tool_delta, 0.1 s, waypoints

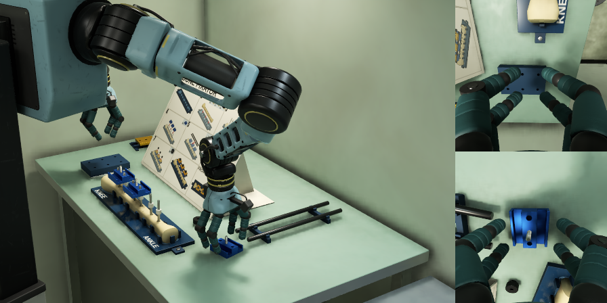R -11 764 1376, 4 100 4, -72 6 -70, 61, tips 18 -39 131, 19 39 131, -19 39 131, -19 -39 131. L -346 655 1778, 1 100 0, -85 0 -53, 24, tips 19 20 131, 19 -20 131, -19 -19 131, -19 20 131. Base. Camera 795, 0 37 93, 100 0 0

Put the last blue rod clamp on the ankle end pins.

R500501513499500501501t500500500i500501500m500500500r500499500 L500500500499499500501t500500500i500499500m500500500r500500500 B500500500
